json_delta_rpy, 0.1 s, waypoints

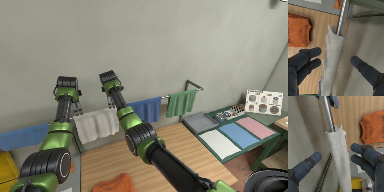R 856 -102 1406, 14 0 -99, -99 10 -14, 52, tips 0 -35 145, 12 35 147, -12 35 146. L 856 97 1408, 14 0 -99, 98 11 14, 53, tips 0 35 145, 12 -35 147, -12 -35 147. Base. Head -22 30. Camera 122 -34 1872, 80 -33 -50, -38 -93 0

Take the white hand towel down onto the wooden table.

{"right": {"position": {"x": 1.2, "y": 1.2, "z": -8.0}, "rotation": {"roll": 0.4, "pitch": 0.0, "yaw": -0.6}, "grip": 0.40, "thumb": {"thumb_x": 0.0, "thumb_y": 0.9, "thumb_z": -0.1}, "index": {"index_x": 0.0, "index_y": -0.9, "index_z": 0.0}, "middle": {"middle_x": 0.0, "middle_y": -0.9, "middle_z": -0.1}}, "left": {"position": {"x": 1.7, "y": 1.1, "z": -8.7}, "rotation": {"roll": -0.6, "pitch": 0.1, "yaw": 0.7}, "grip": 0.41, "thumb": {"thumb_x": 0.0, "thumb_y": -0.9, "thumb_z": -0.1}, "index": {"index_x": 0.0, "index_y": 0.9, "index_z": -0.1}, "middle": {"middle_x": 0.0, "middle_y": 0.9, "middle_z": -0.1}}, "base": {"forward": -0.5, "left": 0.1, "turn_left": 0.0}, "head": {"pan": 0.1, "tilt": 0.1}}
